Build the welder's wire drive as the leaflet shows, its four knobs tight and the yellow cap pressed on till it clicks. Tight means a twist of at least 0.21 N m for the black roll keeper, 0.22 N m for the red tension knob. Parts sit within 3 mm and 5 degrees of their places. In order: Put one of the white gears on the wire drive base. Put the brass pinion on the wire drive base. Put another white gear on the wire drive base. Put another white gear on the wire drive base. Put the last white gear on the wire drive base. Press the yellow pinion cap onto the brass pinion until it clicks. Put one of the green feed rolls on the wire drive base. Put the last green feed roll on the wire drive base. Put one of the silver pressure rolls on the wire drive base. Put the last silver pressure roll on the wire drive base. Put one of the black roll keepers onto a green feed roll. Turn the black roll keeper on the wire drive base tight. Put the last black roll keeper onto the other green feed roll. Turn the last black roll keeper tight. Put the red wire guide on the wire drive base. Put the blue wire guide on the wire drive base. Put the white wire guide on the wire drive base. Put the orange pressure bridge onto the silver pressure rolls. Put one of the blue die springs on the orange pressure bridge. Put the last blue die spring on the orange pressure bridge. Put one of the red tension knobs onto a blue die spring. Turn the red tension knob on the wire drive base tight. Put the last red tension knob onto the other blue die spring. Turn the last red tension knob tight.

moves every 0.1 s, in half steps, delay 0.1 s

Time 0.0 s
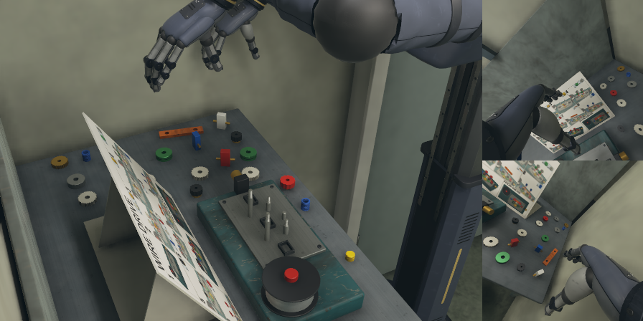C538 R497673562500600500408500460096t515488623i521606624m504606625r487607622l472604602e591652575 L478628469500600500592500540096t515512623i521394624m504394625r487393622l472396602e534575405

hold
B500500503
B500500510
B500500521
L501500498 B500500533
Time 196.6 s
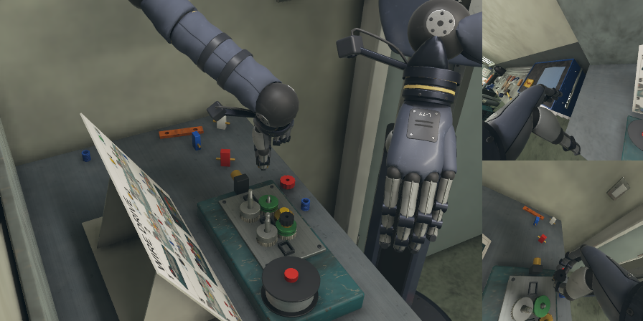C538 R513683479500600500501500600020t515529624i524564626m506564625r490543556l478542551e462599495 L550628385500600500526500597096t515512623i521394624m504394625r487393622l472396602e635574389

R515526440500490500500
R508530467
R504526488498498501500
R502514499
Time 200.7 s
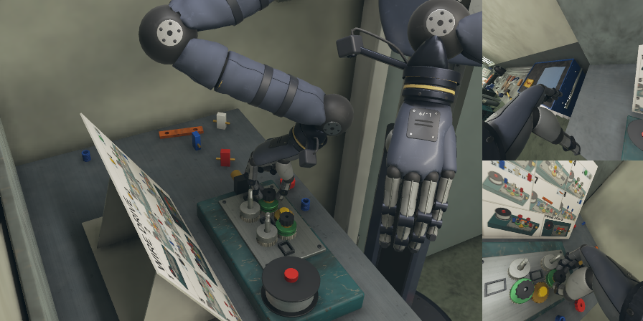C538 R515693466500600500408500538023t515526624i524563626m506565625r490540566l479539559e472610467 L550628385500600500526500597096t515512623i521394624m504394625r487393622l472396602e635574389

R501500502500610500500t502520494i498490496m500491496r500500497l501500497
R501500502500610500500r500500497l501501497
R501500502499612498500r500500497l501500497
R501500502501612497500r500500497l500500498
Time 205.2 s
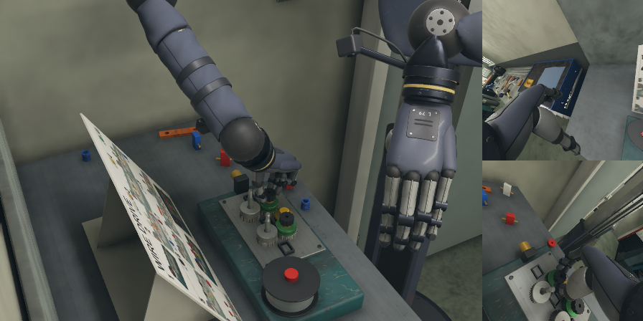C538 R516693466500600500556500583024t515526625i524564625m507565625r490541559l478540553e463603493 L550628385500600500526500597096t515512623i521394624m504394625r487393622l472396602e635574389

R502500499501388502500m500503500
R500500500499386503500r500499502l501500502
R500500500498386501500r500499504l500500503e522518442
R500498500500386500500r500499505l500500503
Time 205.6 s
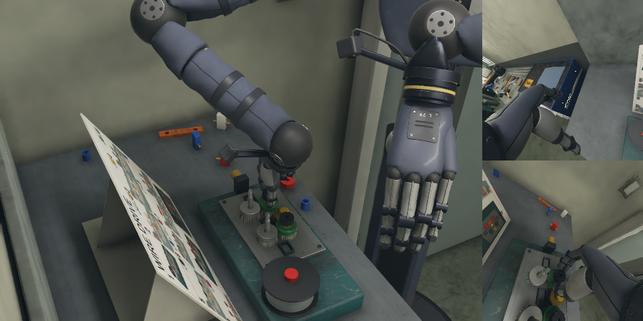C538 R516694466501600500480500598031t515524625i524569625m507569625r490541560l478539554e467609480 L550628385500600500526500597096t515512623i521394624m504394625r487393622l472396602e635574389

R499498498501386502500t500507500i499495500m499496500r500500505l500500505e521508449
R499500498499386503500m499495500e518496443
R499500498498396501500t500507500i500494500m500495500
R500498500501436502500t500501499i500494500m500495500
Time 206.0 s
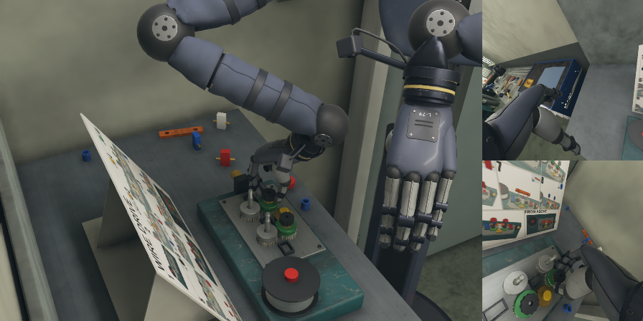C538 R516694466501600500414501551024t515527625i524566626m506566625r490540566l478539559e471610469 L550628385500600500526500597096t515512623i521394624m504394625r487393622l472396602e635574389

R501498502501486502500t500506498i500497499m500498499l501500500
R501500502500544500500t501514496i499494498m500495497r500500497l501500498
R500500500500588500500t501522493i498492497m499492496
R500500500500608500500t502522493i498491497m499491496r500500497l501500497
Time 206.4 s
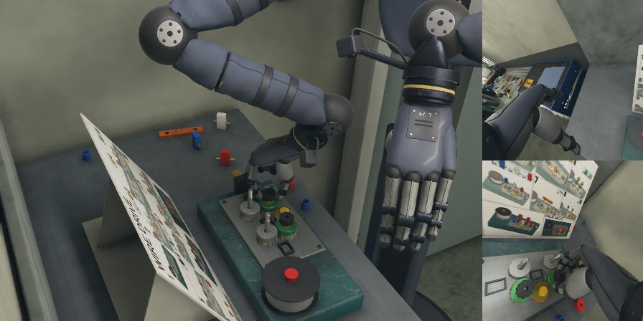C538 R516693466501600500407501538021t515528625i524564626m506565625r490540566l479539559e472610467 L550628385500600500526500597096t515512623i521394624m504394625r487393622l472396602e635574389

R501500502500612500500i498491497r500500497
R501498502500612500500r500500497l500500497
R501498502502612499500i498490497r500500497
R501498504501610497500r500500497l500500498
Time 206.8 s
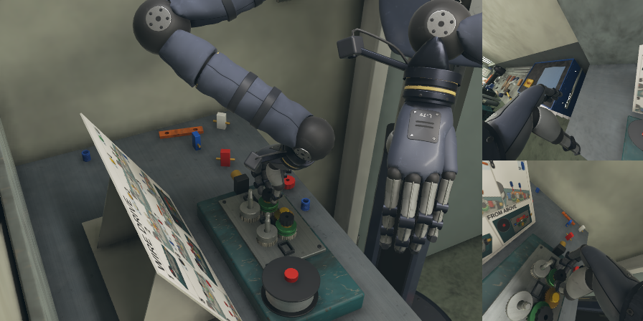C538 R516694465500600500463500593020t514530624i524564625m505564625r490540562l479539556e468609475 L550628385500600500526500597096t515512623i521394624m504394625r487393622l472396602e635574389

R501498504499610498500r500500497l500501498
R501498504500610500500
R503498501500604500500r500501498l500501498
R503498501499566498500
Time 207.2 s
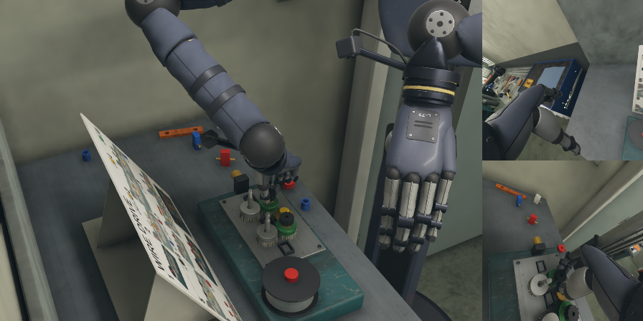C538 R515694466500600500543500590020t514529624i523564625m505564625r490540558l479540553e464604489 L550628385500600500526500597096t515512623i521394624m504394625r487393622l472396602e635574389

hold
Rt504520494r499501499l500501499
R503498501500500500500
hold
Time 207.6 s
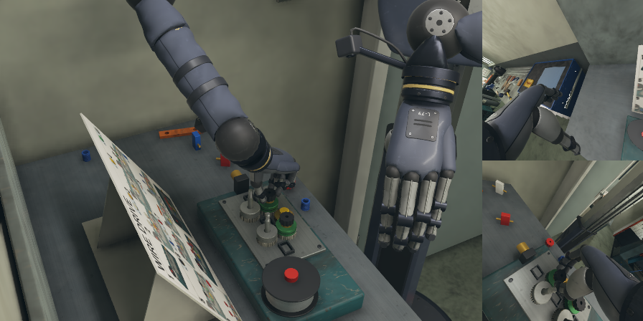C538 R515694466501600500567500574020t514529624i523564625m505564625r490541557l478541552e462601495 L550628385500600500526500597096t515512623i521394624m504394625r487393622l472396602e635574389

Rr500502499
R503498501500498500500t502516496i499492498m500494498r500501499
Rt501505499i500498499m500498499r500499500
R503498501500490500500t500499500i500501500m500501500
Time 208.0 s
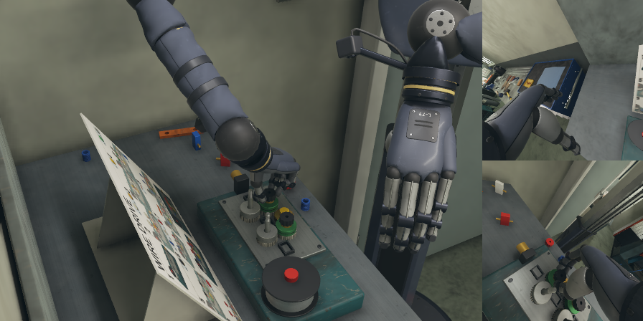C538 R515694466500600500567500574020t515529624i523564625m505564625r490543556l478542551e462601495 L550628385500600500526500597096t515512623i521394624m504394625r487393622l472396602e635574389

R503500501500452500500t500498500i500502500m500502500
R503500501500412500500t500498500i500503500m500503500e513526439
R502500499500392500500t499498499i500504500m500504500
R501498497500386500500m500502500
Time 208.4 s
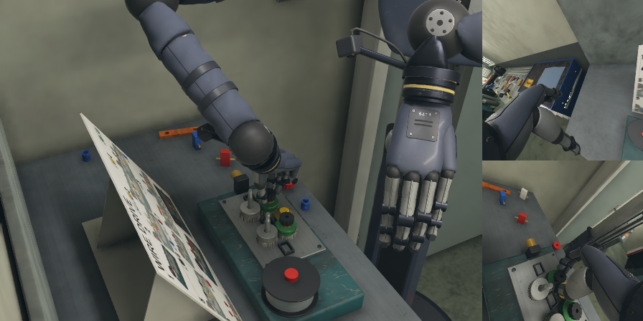C538 R516694466501600500540500592026t516525625i524566625m505566625r490541556l478542551e464604489 L550628385500600500526500597096t515512623i521394624m504394625r487393622l472396602e635574389

R500500500499386503500
R500500500499388503500t500499500r500500502l500499501e523518439
R500500500500388500500m500501500r500500504
R499498498500388500500t500503500i500496500m501497500r500499509l501498508
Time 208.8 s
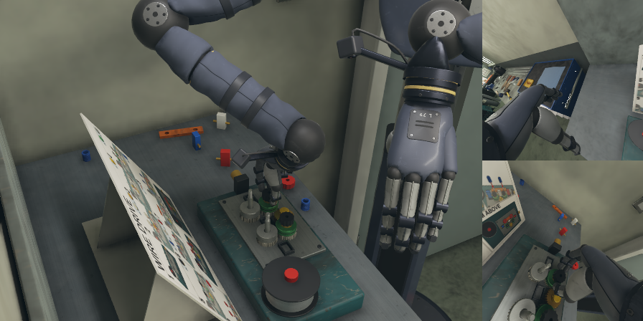C538 R516694466501600500460500592029t515524624i524569625m505568625r490541557l478541551e468610476 L550628385500600500526500597096t515512623i521394624m504394625r487393622l472396602e635574389

R499500498499388503500t500504500i500495500m501496500r500499508
R500500500499396503500t500504500i500495500
R500498500498434501500t500504500i500495500m500496500
R500498500500484500500t500499500i500500499m500496500
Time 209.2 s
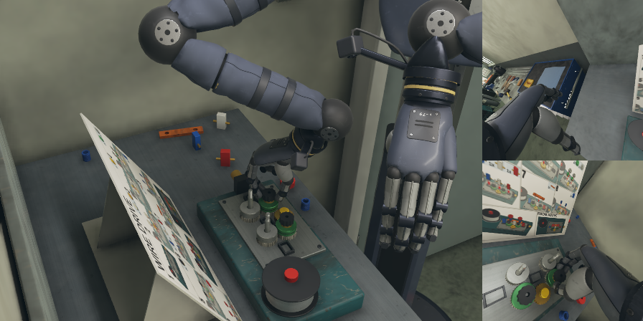C538 R516694466500600500406500535024t515527624i524565626m506565625r490540566l479539559e472611469 L550628385500600500526500597096t515512623i521394624m504394625r487393622l472396602e635574389

R500500500500544500500t500505499i499496499m500498499r500500499
R500500500500588500500t501514496i499493497m500495497r500500497l500500497
R502500499500608500500t502520494i499490497m499492496
R500500500502612499500r500500497l501500497
